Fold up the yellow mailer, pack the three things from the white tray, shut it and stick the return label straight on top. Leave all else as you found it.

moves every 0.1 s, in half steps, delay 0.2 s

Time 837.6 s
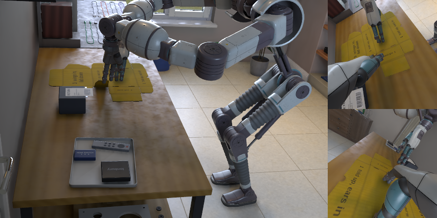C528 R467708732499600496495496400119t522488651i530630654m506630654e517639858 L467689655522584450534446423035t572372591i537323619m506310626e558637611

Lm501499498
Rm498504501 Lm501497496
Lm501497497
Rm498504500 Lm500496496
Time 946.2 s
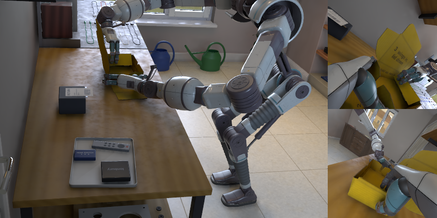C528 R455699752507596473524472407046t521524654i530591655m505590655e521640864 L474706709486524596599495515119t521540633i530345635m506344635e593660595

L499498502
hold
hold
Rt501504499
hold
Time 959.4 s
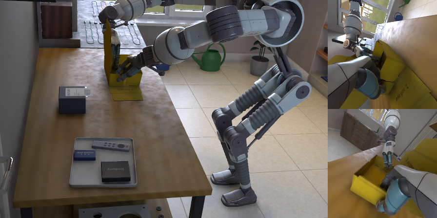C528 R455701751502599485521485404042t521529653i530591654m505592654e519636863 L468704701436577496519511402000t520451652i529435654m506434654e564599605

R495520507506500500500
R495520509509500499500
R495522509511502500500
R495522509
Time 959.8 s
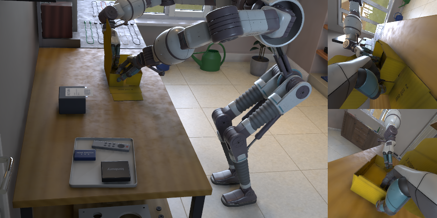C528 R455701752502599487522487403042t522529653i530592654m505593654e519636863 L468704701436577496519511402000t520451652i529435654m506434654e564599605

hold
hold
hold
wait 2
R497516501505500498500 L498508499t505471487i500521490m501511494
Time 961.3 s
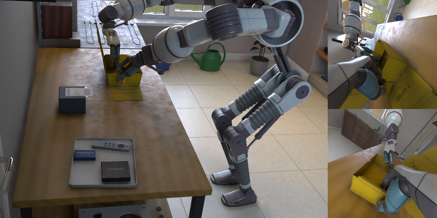C528 R455701751502599489521488403042t522528653i530590654m506592654e519635862 L467703701437577497519511402001t520454652i528434655m506432655e564597605

L578490514505500474500t501505500i501492500m500494500
L576492513505500474500t501507501i501492501m500494501
L548496509504500482500
Lt500502501
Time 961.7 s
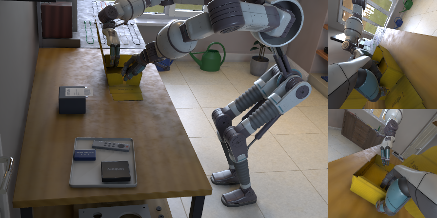C528 R455701751502599489521489403042t522528653i530590654m505592654e519635862 L480702703448585499520511403010t521458652i529427654m506427654e566586607

hold
L496502499
Li501500500
hold
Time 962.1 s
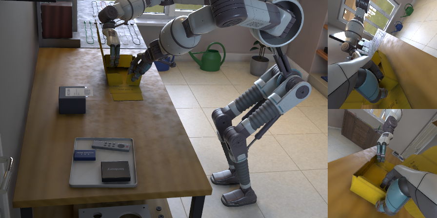C528 R455701751502599489521489403042t522528653i530590654m506592654e519635862 L484701704452588500521512403018t521462653i529422655m506423655e566584607

Lt500496500i500504500m500504500
Lt500495500i500506500m500505500
Lt500495500i500506500m500505500
Lt500495500i500506500m500505500
Lt500496500i500506500m500505500
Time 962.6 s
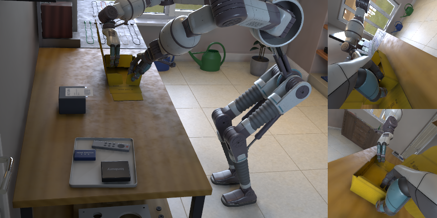C528 R455701751502599489521489403042t522528653i530590654m506592654e519635862 L484701704452588500521512403011t521458653i530427655m506427655e566584607

Lt500495500i500506500m500505500
Lt500495500i500505500m500506500
Lt501493498i500506498m500502499
Lt503477491i499516493m500507496
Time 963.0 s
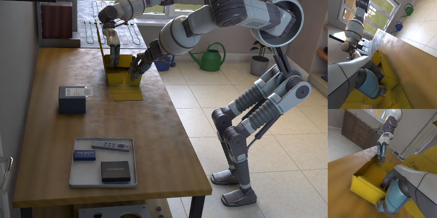C528 R455701751502599489521489403042t522528653i530590654m506592654e519635862 L484701704452588500521512403001t521454654i530433655m506432655e566584607

Lt505463481i499525487m501511492
Lt506459478i498528485m501513492
Lt506459479i499529486m501514493
Li499528485
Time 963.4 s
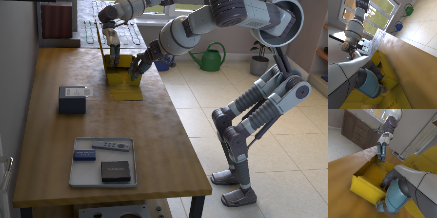C528 R455701751502599489521489403042t522528653i530590654m506592654e519635862 L484702704452588500521512403000t521451653i529435655m506433654e566584607

hold
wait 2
L496502499500500496500
L492506499502500488500
L485510499503500482500
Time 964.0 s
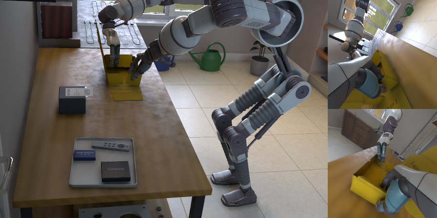C528 R455701751502599489521489403042t522528653i530590654m506592654e519635862 L484702704453588500521512403000t521451653i530435655m506434654e566583608

L482516496503500480500
L482522496503500482500
L489528496
L489532496501498492500
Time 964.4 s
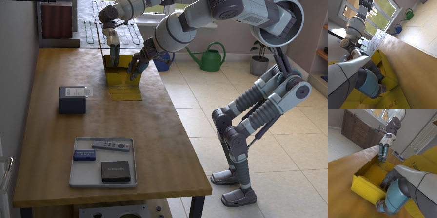C528 R455702751502599489521489403042t522528653i529590654m505592655e519635862 L482702704463593503522511403000t521451653i530435654m506433654e562578614

hold
hold
Rt500506500i500497500
hold
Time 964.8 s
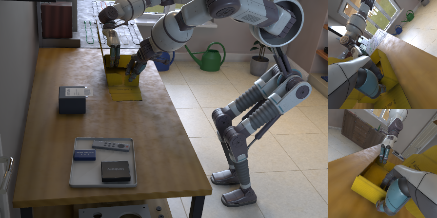C528 R455702751503599490521489403040t522530652i530590654m506591654e519635862 L481704704466594503523511403000t520451652i530436654m506432655e560578616

Rt500507499i500496499m500497499
Rt501509498i500494499m500496499
Rt501510498i500493499
Rt501511498m500496499
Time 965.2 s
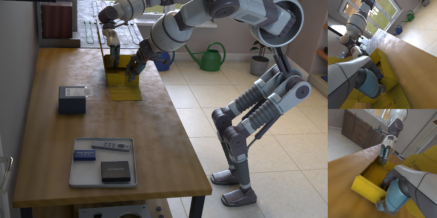C528 R455702751503599490521489403039t522530653i530589654m506590654e518635862 L481704704466594503523511403000t520451652i530436654m506432655e560578616

R498504499t501512498i500493499
R498504499500502500500t501513497m500496499
Rt501514497i500492498m500495499
R498506499t501514497i500491498
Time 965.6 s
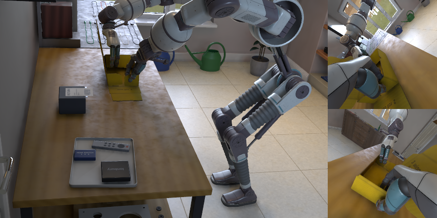C528 R455702752502599490521490403037t522531653i530588654m505589654e519635862 L481704704466594503523511403000t520451652i530435654m506432655e560578616

hold
R498506499t501516497i500491499m501494499
R498506499500502500500t502517496i500490498
hold
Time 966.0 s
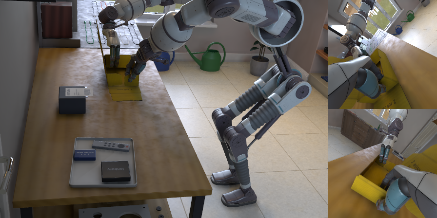C528 R455702752502599490521490403036t522532653i530588654m506589654e519635862 L481704704466594503523511403000t520451652i530435654m506432655e560578616

Rt502518495i499489497m500493498
hold
R498506499t502520495i499488498m500492498
hold
Rt502521494i500487497
R498508499504500500500t502522494i500486497m500491498
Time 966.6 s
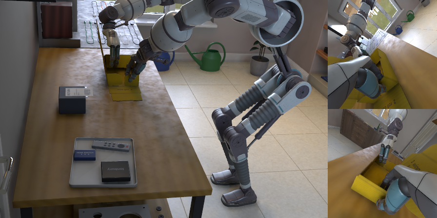C528 R455702752502599490520489403034t522533652i530587654m506589655e519635863 L481704704466594503523511403000t520451652i530435654m506432655e560578616

R498508499508500501500t503523493i500486496m500491497
R499508497510500502500
R498508499510500502500t503525493i500485496
R498508499510500502500 L504516500500502500500
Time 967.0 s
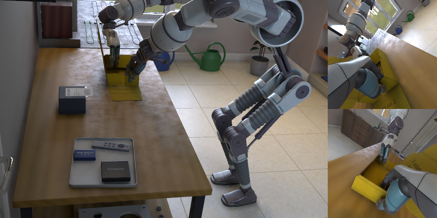C528 R455703752501600493520493402034t522533652i530586654m506588654e518634862 L481704704466594503523511403000t520451652i530435654m506432655e560578616

R498508499510502502500t503527491i499485496m500491497e491484490
R497508501510502502500
R497508501512500502500t503529491i499484496m500490498
R497508503513500500500t503530490
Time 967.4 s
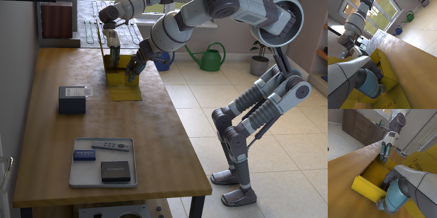C528 R455703752500600497520497402034t522533653i529586654m506588653e517632861 L481704704466594503523512403000t520451652i530435654m506432655e560578615

R497508503513502500500
R497510503515502501500t504532489i500483496m500489498
hold
Rt504533488i500482495m500488497
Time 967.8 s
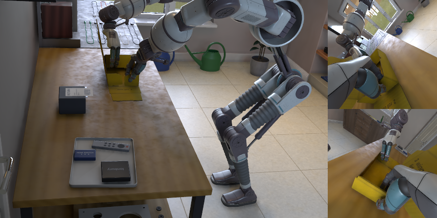C528 R455702751499600502520503402034t522533653i529585654m506588653e516630859 L481704704466594503523512403000t520451652i530435654m506432655e560578615

Rt504535487i500481494
hold
R496510505508502501500t504536486i500480494
hold
Rt505538485i500479494m500487497
R497508503503502499500t502520495i500489498m500493499 L504512500t509453473i498533482m501518490
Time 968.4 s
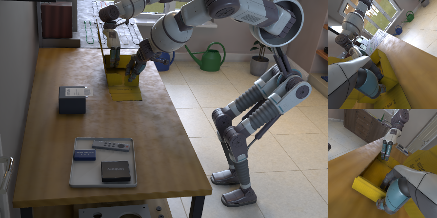C528 R455702751499600503520504402033t522533653i530585654m506588653e516630859 L481704704466594503523512403000t520451652i530435654m506432655e560578615

R496504500493502497500t500499500i500499500m500499500 L506502500t509452472i498534481
R496502499485502494500i500501500m500501500 L506498500t504473489i499518492m501510495
R498502499481500495500 L504498501t501500500i501500500m503500500
R499502497484500496500t500501500i500501500m500502500 L504500501
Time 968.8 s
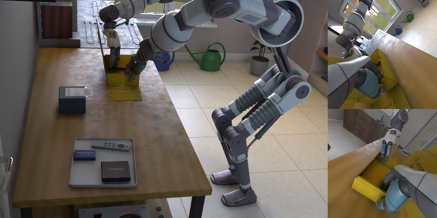C528 R455702751500600498520498402036t522531653i530586654m506588654e517633861 L482703704467594503522511403000t519451652i530436654m502433655e560577615

Rt500501500i500501500m500502500 L504500500i499500499m501499500
Rt500499500i500502500m500503500 L504500500t500498499i499501499m501500500
Rt500500499i500502500m500501500 L503500499i499501499
Rm500499500 L503492499t500502500i499497500m501497500
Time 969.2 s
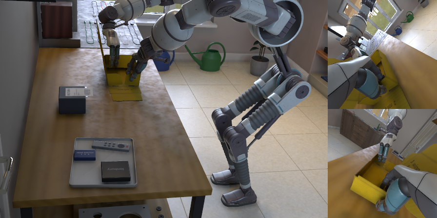C528 R455702751502599490520489403040t521528653i530588654m506590654e519635862 L482702704466594503522511403000t520453653i531434655m505431655e561576615

R500502500i499501500m500498500 L504478500t501506500i500491500m500492500
Rm500498500 L506464502t501504500i500494500m500495500
Ri500501500m500501500 L508460501t501506500i500493500m500495499
Rt501506499i501497500m500499500 L508460501501498498500t501502500i500498500m500500499
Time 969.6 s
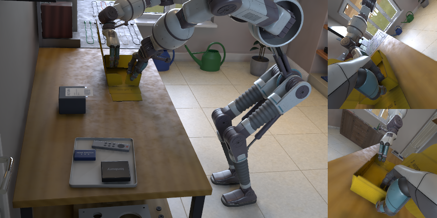C528 R455702751503599490520490403042t521527653i529590654m506591654e519635862 L483699704466594503522511403008t520456653i530429654m506426655e563573615

Rt501512498i501493499m500497499 L505466498503498497500t501505500i500496500m500497499
Rt501517497i500489498m500494499 L504472495506496496500
R500500500t501513497i500491498 L502478490509492493500t500506500i500494500m500494500
Rt500508499i500494499m500497500 L500484487513488488500t500503500i500497500m500497500
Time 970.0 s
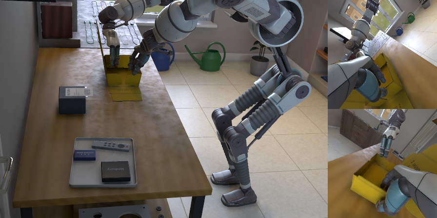C528 R455702751502599490520489403037t522531652i530589654m506590654e519635862 L484692704467594504524513404016t521461653i530424654m506424654e566567616

Rt500504500i500497500m500498500 L497488484516488485500t500505500i500494500m500495500
Rt500501500i500498500m500499500 L498492482517486483500i500497500
Rt499500500i500499500 L496496482519484484500t500506500i500494500m500494500
Rt499500500i499500500m501500500 L497498480520484482500t500503500i500497500m500497500e517526470
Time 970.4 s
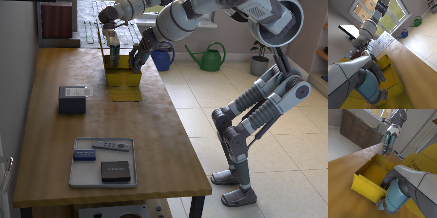C528 R455702751502599490520489403035t522532653i530588654m506589654e519635862 L485688701475596511532519407027t521466653i530418654m506418654e569567613

Rt500499500e498494499 L496498477521484482500t500506500i500495500m500495500e516532470
Ri500501500 L495498479521484482500t500503500i500497500m500497500e515534471
L497500480521482482500t500506500i500495500m500495500e518538468
Rm499500500 L497502480522482481500t500503500i500497500m500497500e519544466
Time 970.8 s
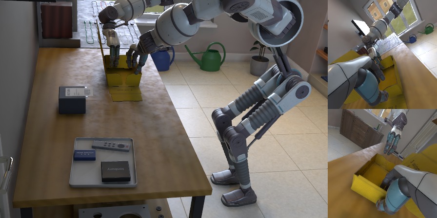C528 R455702751502599490520489403038t521530653i529588654m506589654e519635862 L485687697485596523546527415037t521471653i530413654m506413654e572573607

Rt500499500 L495500479522482481500t500506500i500495500m500495500e518544468
Rm500501500 L495500479521482482500t501503500i500497500m500497500e520544469
L498502478521482482500t501506500i500495500m500495500e523548468
L497504480522482481500t500503500i500498500m500497500e522548470
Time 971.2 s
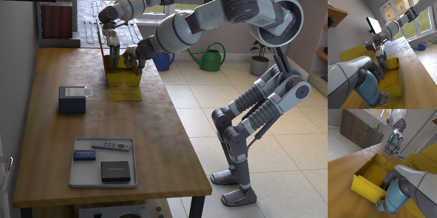C528 R455702751502599490520489403039t521529653i530589654m506589654e519635862 L484687694495593536560531427048t521476653i530408654m506408654e576581601

Rt500497500i500501500 L495504479522482481500t500505500i500495500m500495500e521550472
Ri500501501 L494504481523482479500t500502500i500497500m500498500e521550473
Rm499500501 L492504480525480479500t500505500i500494500m500495500e520552475
L491506484525480479500t500503500i500498500m500498500e519552477
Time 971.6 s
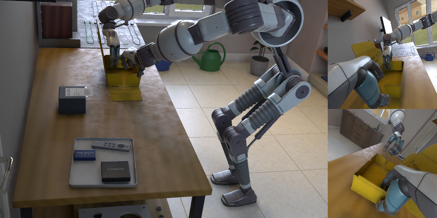C528 R455702751502599490520489403042t521528653i530590654m506590654e519635862 L484688690502587550573532440057t521481653i530404654m506403654e581590595

Ri500499500 L491510484525480479500t500506500i500495500m500495500e515546482
Rm500499500 L490510486525480477500t500502500i500498500m500498500
L490510488525478477500t500505500i500495500m500495500
L486512491525478477500t500502500i500498500m500498500
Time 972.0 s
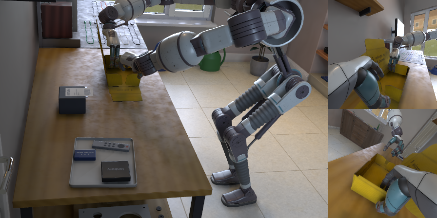C528 R455702751502599490520489403044t521526653i530591655m505591655e519635862 L482689687507576565586529457066t521486653i530399654m506399654e583599591

L486514491525478477500t500505500i500495500m500495500
Rm500499499 L488514491525480477500t500502500i500499500m500498500
L486514491527478478500t500505500i500496500m500495500
Ri500499499 L486514493527478478500t500502500i500499500m500499500
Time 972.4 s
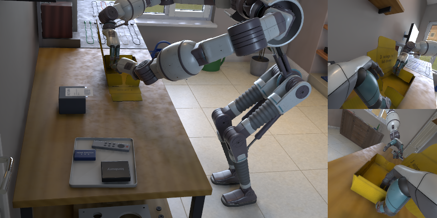C528 R455702751502599490520489403043t521526653i530590655m505590655e519635862 L480690686507562578595520475074t521489653i530395654m506395654e584606590

L488516493525478477500t500505500i500495500m500496500
L489514496525480479500t500501500i500498500m500499500
Ri500499500m501499500 L489514496525478477500t500504500i500495500m500495500
L488514493525478477500t500501500i499499500m500498500
